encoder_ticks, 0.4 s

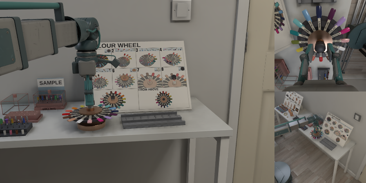R joints 22 94 94 93 0 -94 65, 649 -238 93, 0 0 -100, -100 -6 0, 37. Torso joints 585. Base. Camera -156 -327 323, 96 -9 -25, -9 -100 -1
2294,3118,94,93,2047,976,2789,37,585,0,0,2048

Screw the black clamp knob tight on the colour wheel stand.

2294,3118,93,93,2046,978,2059,37,585,0,0,2048
